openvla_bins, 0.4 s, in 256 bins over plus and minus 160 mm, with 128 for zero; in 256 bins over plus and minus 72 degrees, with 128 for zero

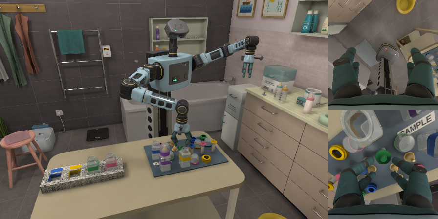R 96 188 1162, 0 91 42, -98 -9 20, 36, tips 19 -26 131, 19 26 131, -19 26 131, -19 -26 131. L 584 -255 1462, 0 91 42, -30 40 -86, 112, tips 19 66 131, 19 -66 131, -19 -66 131, -19 66 131. Base. Camera 757, 0 -91 -42

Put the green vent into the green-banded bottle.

128 130 129 128 129 129 82 128 128 128 128 128 128 128 128 128 128 128 128 128 128 128 128 128 128 255 128 128 128 128 128 128 128 128 128 128 128 128 128 128 128
